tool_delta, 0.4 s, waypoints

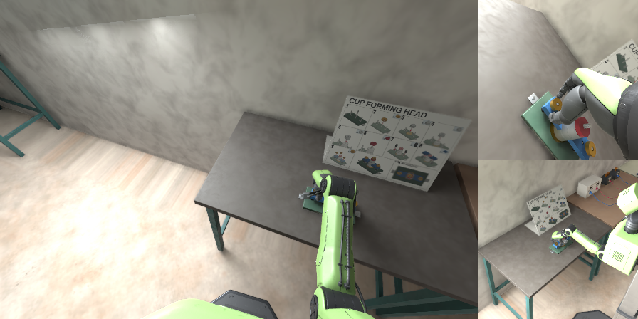R 290 682 388, 15 99 -1, 6 0 100, 23, tips 15 20 125, 15 74 125, 6 44 74, -10 40 66. Base. Camera 752, 0 78 62, 100 0 0

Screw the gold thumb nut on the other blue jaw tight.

R502499501489470463499t500500499i500499500m500500500r500500499
